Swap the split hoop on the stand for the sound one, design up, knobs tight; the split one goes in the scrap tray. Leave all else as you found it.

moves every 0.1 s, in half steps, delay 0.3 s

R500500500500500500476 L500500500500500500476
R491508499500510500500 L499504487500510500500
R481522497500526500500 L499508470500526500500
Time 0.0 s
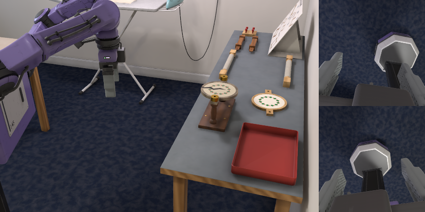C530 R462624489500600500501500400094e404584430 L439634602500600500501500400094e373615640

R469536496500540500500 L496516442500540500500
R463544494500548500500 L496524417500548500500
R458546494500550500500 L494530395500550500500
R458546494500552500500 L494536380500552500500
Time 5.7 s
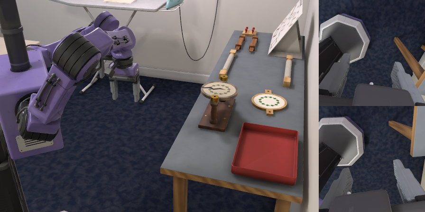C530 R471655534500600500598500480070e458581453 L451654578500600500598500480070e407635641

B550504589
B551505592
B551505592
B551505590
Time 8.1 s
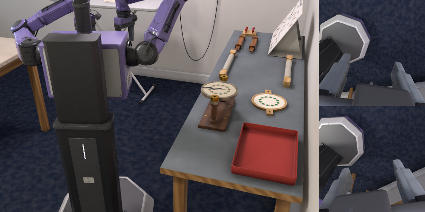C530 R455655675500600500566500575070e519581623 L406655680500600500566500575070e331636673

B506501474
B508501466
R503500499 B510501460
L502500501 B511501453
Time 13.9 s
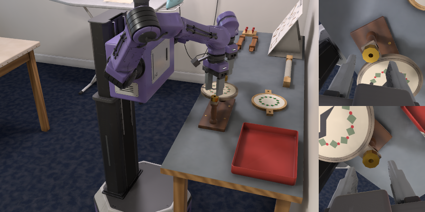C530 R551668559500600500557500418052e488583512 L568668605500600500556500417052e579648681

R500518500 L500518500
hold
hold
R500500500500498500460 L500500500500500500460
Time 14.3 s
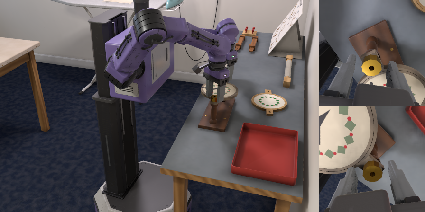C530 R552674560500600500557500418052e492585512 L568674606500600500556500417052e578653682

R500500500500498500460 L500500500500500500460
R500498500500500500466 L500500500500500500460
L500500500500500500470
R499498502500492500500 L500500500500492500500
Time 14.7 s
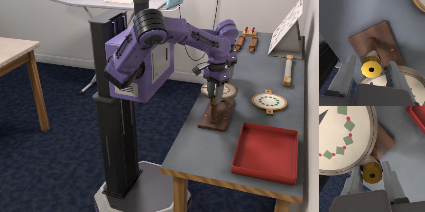C530 R552675559500600500557500418030e492585512 L568675606500600500556500417029e578653682

R499498502500454500500 L500500500500454500500e501488506
R499498502500410500500 L500500500500408500500
R499498502500374500500 L500500500500372500500e502460518
R499498502500358500500 L500500500500358500500
R499498502500354500500 L500500500500356500500e500452517
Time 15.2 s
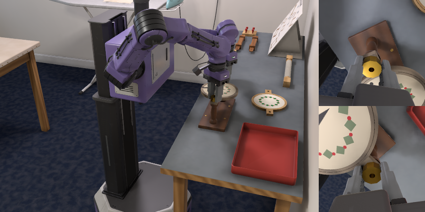C530 R552675559500600500566500425030e492586511 L568675606500600500565500424029e578652683

R499498502500352500500 L500500500500356500500
R499498502500352500500 L500500500500354500500e499450512
R499498502500352500500 L500500500500354500500
R499498502500352500500e505512489 L500500500500354500500e496454509
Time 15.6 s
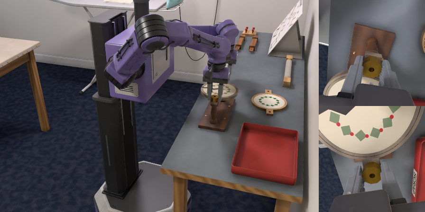C530 R552675559500600500600500492030e493589508 L568675606500600500600500492029e578644686

R499498502500352500500 L500500500500354500500
R499498502500352500500 L500500500500354500500e494456508
R499498502500354500500 L500500500500354500500
R499498502500354500500 L500500500500354500500e493458507
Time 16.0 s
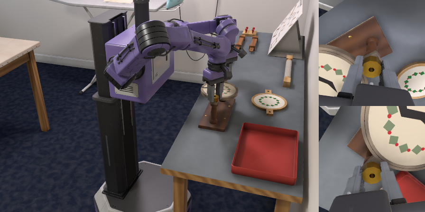C530 R552675559500600500574500568030e494592505 L568675606500600500574500567029e578636688

R499498502500354500500 L500500500500354500500
R499498502500352500500 L500500500500354500500e492462504
R499498502500352500500 L500500500500354500500
R499498502500352500500 L500500500500354500500
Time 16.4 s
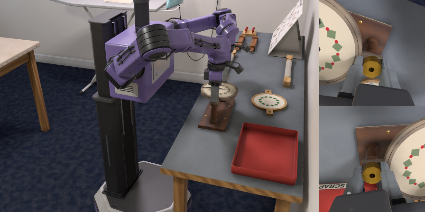C530 R552675559500600500501500600030e494594504 L568675606500600500501500600029e576628689

R499498502500352500500 L500500500500354500500e489458502
R499498502500352500500 L500500500500354500500
R499498502500352500500 L500500500500354500500e487460501
R499498502500352500500 L500500500500354500500
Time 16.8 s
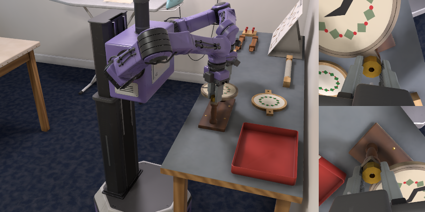C530 R552675559500600500427500569030e495596502 L568675606500600500427500569029e575621689

R499498502500352500500 L500500500500354500500e486460500
R499498502500352500500 L500500500500354500500
R499498502500354500500 L500500500500356500500e483460496
R499498502500354500500 L500500500500354500500
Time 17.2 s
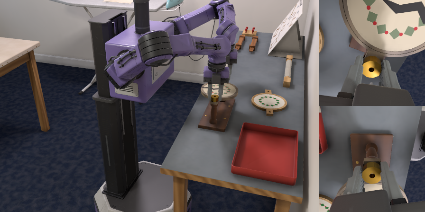C530 R552675559500600500400500493030e496597501 L568674606500600500400500493029e572614689

R499498502500360500500 L500500500500362500500e481458497
R499498502500398500500 L500500500500400500500
R499498502500442500500 L500500500500444500500
hold
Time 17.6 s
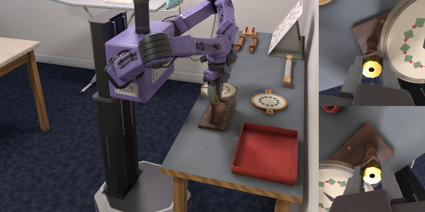C530 R552674559500600500437500423030e496599500 L568674606500600500437500423029e569607689

hold
hold
hold
R499498502500500500512 L500500500500500500512
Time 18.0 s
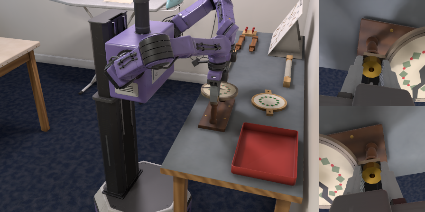C530 R552674559500600500467500406030e496599500 L568674606500600500466500406029e568604688

hold
hold
R500500500
R501500498500524500500 L500500500500526500500
R501500498500568500500e497492505 L500500500500570500500e511526505
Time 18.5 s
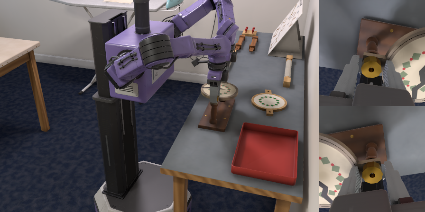C530 R552674560500600500467500406042e496599500 L568674606500600500466500406041e568604688

R500500500500612500500 L500500500500614500500
R500500500500638500500 L500500500500638500500e522548507
R499500502500648500500 L500500500500646500500
R500500500500648500500 L500500500500648500500e520548506
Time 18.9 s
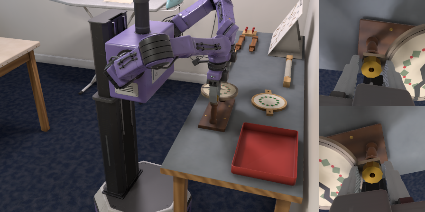C530 R552674559500600500449500414042e496598501 L568674606500600500448500414041e569607689

R500500500500648500500 L500500500500648500500
R500500500500648500500 L500500500500648500500e518548502
R500500500500650500500 L499500502500648500500
R500500500500650500500 L500500500500648500500e514546500
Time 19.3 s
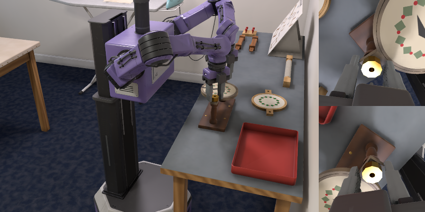C530 R552674560500600500403500478042e495597502 L568674606500600500402500479041e572615689

R500500500500650500500 L500500500500648500500
R500500500500648500500 L500500500500648500500e512546496
R500500500500648500500 L500500500500650500500
R500500500500648500500 L500500500500650500500e511546495
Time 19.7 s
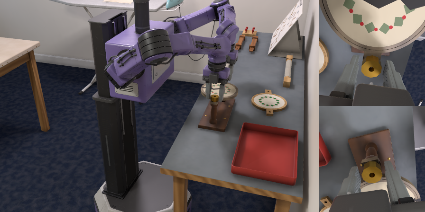C530 R552674560500600500418500558042e495596502 L568674606500600500419500558041e575622689

R500500500500650500500e494484513 L500500500500650500500
R498500499500650500500 L498500499500648500500
R498500499500650500500 L498500499500648500500e508548491
R500500500500648500500 L500500500500648500500
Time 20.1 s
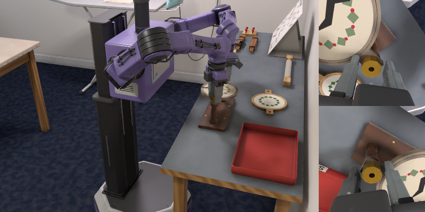C530 R552674560500600500488500599042e495594503 L568674606500600500490500599041e577629689

R500500500499648502500 L500500500500648500500
R500500500499648502500e499490509 L500502500500648500500e505550489
R500500500500648500500e496482517 L500500500500648500500
R500500500500650500500 L500500500500648500500
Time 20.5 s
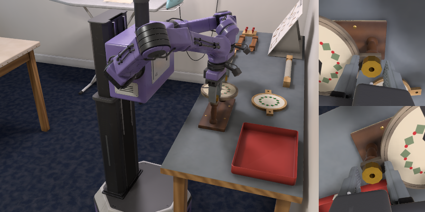C530 R552674560500600500566500575042e494591505 L568674606500600500567500574041e578636687

R500500500500650500500 L500500500500648500500e501554484
R499498502500650500500 L500500500500648500500
R500498500500624500500 L500502500500624500500
R500498500500578500500 L500500500500580500500
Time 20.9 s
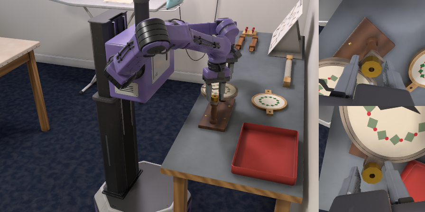C530 R552674560500600500600500501042e493588508 L568674606500600500600500500041e578645685

hold
R500500500500510500500
R500500500500502500460 L500500500500500500460
R500500500500500500460 L500500500500500500460
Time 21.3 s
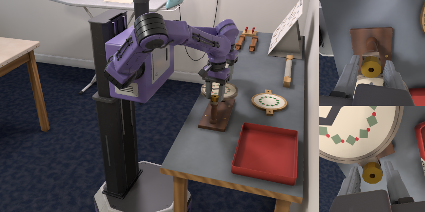C530 R552674560500600500581500441042e492587510 L568674606500600500580500440041e578650683

R500500500500500500470 L500500500500500500460
hold
R500500500500474500500 L500500500500474500500
R500500500500432500500 L500500500500430500500e500478510
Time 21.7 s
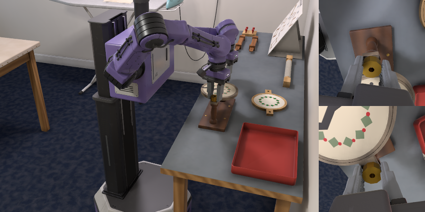C530 R552674560500600500580500439030e492587510 L568674606500600500579500438029e578650683

R500500500500390500500 L500500500500388500500
R500500500500366500500 L500500500500364500500e500454514
R500500500500356500500 L500500500500356500500
R500500500500354500500 L500500500500356500500e498452513
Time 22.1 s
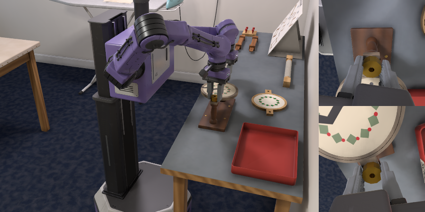C530 R552674560500600500593500464030e493588509 L568674606500600500593500464029e578647684

R500500500500354500500 L500498500500354500500
R500498500500354500500 L500498500500354500500e495454514
R500498500500354500500 L500498500500354500500
R500498500500354500500 L500498500500354500500
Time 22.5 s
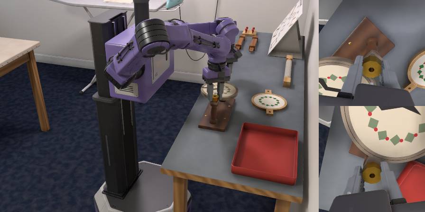C530 R552674560500600500590500543030e494591506 L568674606500600500591500542029e578639687

R500498500500354500500 L500498500500354500500e493454507
R500498500500354500500 L500498500500354500500
R500498500500354500500 L500498500500354500500e492462504
R500498500500354500500 L500498500500354500500
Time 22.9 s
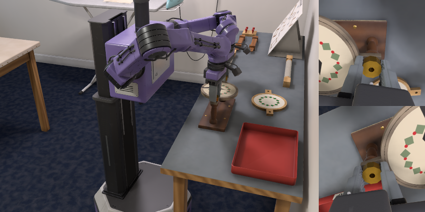C530 R552674560500600500530500595030e494593504 L568674606500600500530500595029e577631688

R500498500500354500500e502504497 L500498500500354500500
R500498500500354500500 L500498500500354500500
R500498500500354500500 L500498500500354500500e488458504
R499498502500354500500 L500498500500354500500
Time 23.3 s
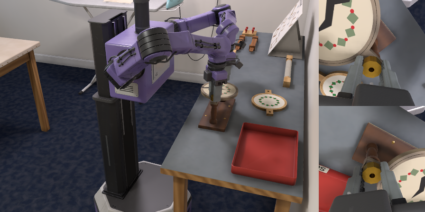C530 R552674559500600500451500587030e495595502 L568674606500600500451500587029e575624689

R499498502500354500500 L500496500500354500500e486462503
R499496502500354500500 L500496500500354500500
R499496502500354500500 L500496500500354500500e484458502
R499496502500354500500 L500496500500354500500
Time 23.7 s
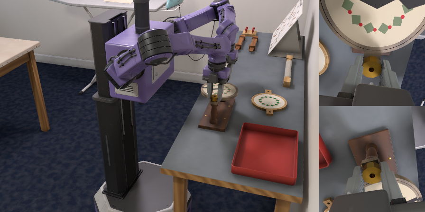C530 R552674559500600500403500523030e495596502 L568674606500600500403500523029e573617689

R499496502500354500500 L500496500500354500500e482456498
R499496502500354500500 L499496502500354500500
R499496502500354500500 L499496502500354500500e477454494
R499496502500354500500 L499496502500354500500
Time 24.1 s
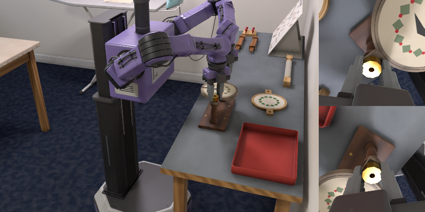C530 R552674559500600500417500445030e496598501 L568674606500600500417500445029e570610689

R499496502500378500500 L500496500500380500500e478460493
R499496502500422500500 L500496500500422500500
hold
hold
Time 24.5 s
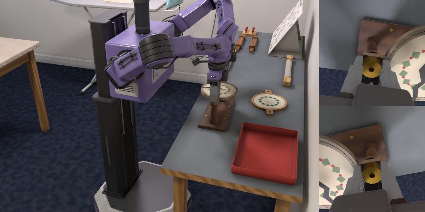C530 R552674559500600500482500402030e496599500 L568674606500600500482500402029e567602688

hold
hold
R499496502500500500512 L500496500500502500512
hold
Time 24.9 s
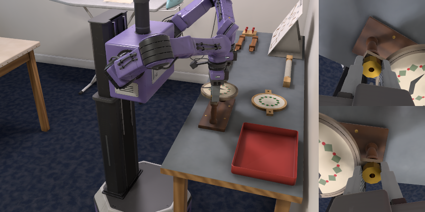C530 R552674559500600500497500400030e496599500 L568674606500600500498500400029e566601688

hold
hold
R501502498500508500500 L500500500500508500500
R498500499500544500500 L499500502500544500500
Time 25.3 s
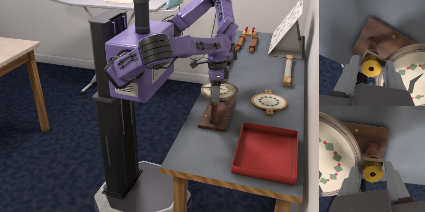C530 R552673560500600500497500400042e496599500 L568673606500600500497500400041e566600688

R498500499500588500500 L499500502500588500500e517532507
R500500500500624500500 L499500502500624500500
R500500500500638500500 L500500500500638500500e526550508
R502500501500642500500e497490508 L500502500500642500500
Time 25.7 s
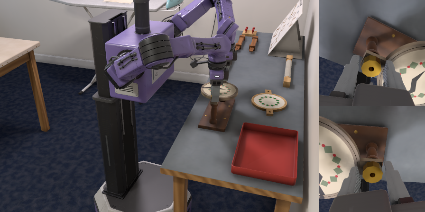C530 R552674560500600500479500402042e496599500 L568674606500600500479500402041e567602688

R500500500500644500500 L500502500500644500500
R500500500500644500500 L500500500500644500500e519546503
R500500500500644500500 L500500500500644500500
R500500500500644500500 L500500500500642500500e517544500
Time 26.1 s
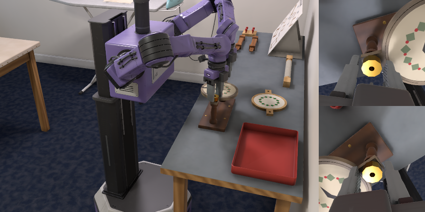C530 R552674560500600500416500446042e496597501 L568674606500600500416500446041e571610689

R500500500500644500500 L500502500500642500500
R500500500500644500500 L500500500500642500500e516546498
R500500500500642500500 L500500500500644500500
R500500500500642500500 L500500500500644500500
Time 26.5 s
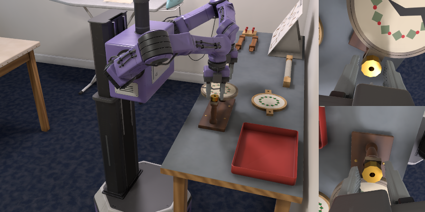C530 R552674560500600500403500524042e495596502 L568674606500600500403500524041e573617690

R500500500500642500500 L500500500500644500500e511542498
R498500499498644499500e493486510 L500500500498644499500
R497500501498644499500 L500500500498642499500
R499500502498644499500 L500502500500642500500e510546492
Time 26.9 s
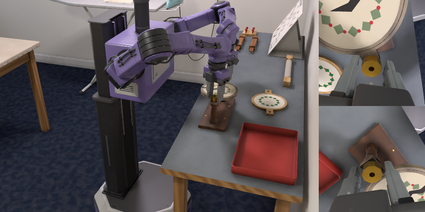C530 R552674560500600500450500586042e495595503 L568674606500600500450499587041e575624689

R500500500500644500500 L500500500500642500500
R500500500500644500500 L498500499500644500500
R501500498500644500500 L500500500500644500500e507546490
R500500500500644500500 L500502500500644500500
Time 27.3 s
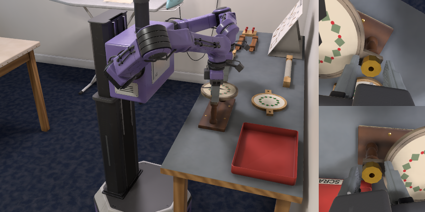C530 R552674560500600500528500596042e494593504 L568674606500600500528500596041e577631688

R500500500500644500500 L500502500500642500500
R500500500500644500500e493482517 L500502500500642500500e503550488
R500500500500642500500 L500500500500642500500
R500500500500642500500 L500500500500644500500
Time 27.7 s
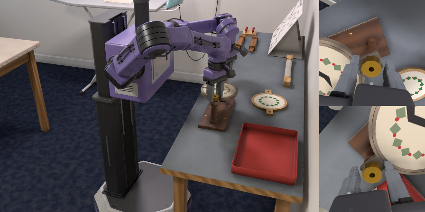C530 R552674560500600500589500546042e494591506 L568674606500600500589500546041e578638687

R499500502500642500500 L500500500500644500500e500552486
R500500500500644500500 L500500500500644500500
R500500500500636500500 L500500500500636500500
R500500500500600500500 L500500500500598500500
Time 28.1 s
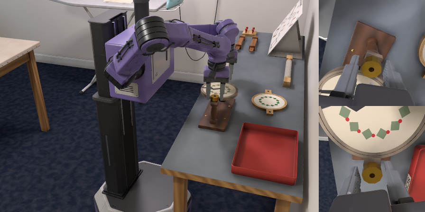C530 R552674560500600500595500468042e493588509 L568674606500600500595500467041e578646684

hold
R500500500500520500500 L500500500500518500500
R498500499500504500460 L500500500500504500460
R500500500500500500460 L500500500500500500460
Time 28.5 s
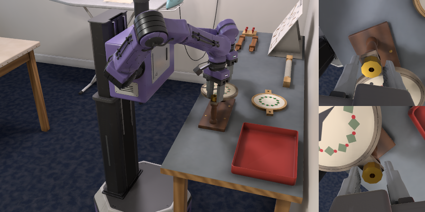C530 R552674560500600500558500419042e492585511 L568674606500600500558500418041e578652682

R500500500500500500463 L500500500500500500470
hold
R500500500500492500500 L500500500500492500500
R500500500500454500500 L500500500500454500500e501492506
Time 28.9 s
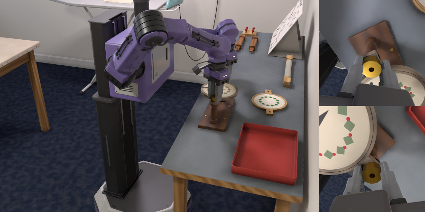C530 R552674560500600500556500417030e492585511 L568674606500600500556500417029e578652682

R500500500500410500500 L500500500500410500500
R500500500500376500500 L500500500500376500500
R500500500500362500500 L500500500500362500500e501452520
R500500500500358500500 L500500500500358500500
R500498500500356500500 L500500500500356500500e499452516
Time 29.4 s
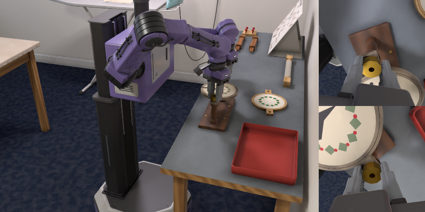C530 R552674560500600500577500437030e492587509 L568674606500600500577500437029e578649683

R500498500500356500500 L500500500500356500500
R500498500500356500500e501512488 L500500500500356500500e497454512
R500498500500356500500 L500500500500358500500
R500498500500358500500 L500500500500358500500e494454508
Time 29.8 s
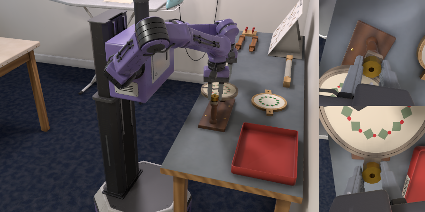C530 R552674560500600500599500511030e493590506 L568674606500600500599500511029e578641686

R500498500500356500500 L500498500500358500500
R500498500500356500500 L500498500500356500500e493456507
R500498500500356500500 L500498500500356500500
R500498500500356500500 L500498500500356500500e492460504
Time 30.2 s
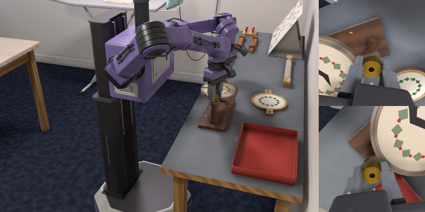C530 R552674560500600500561500579030e494592505 L568674606500600500561500579029e577633688

R500498500500358500500 L500498500500356500500
R500498500500356500500 L500498500500356500500
R500498500500356500500 L500498500500356500500e489458502
R500498500500356500500 L500498500500358500500
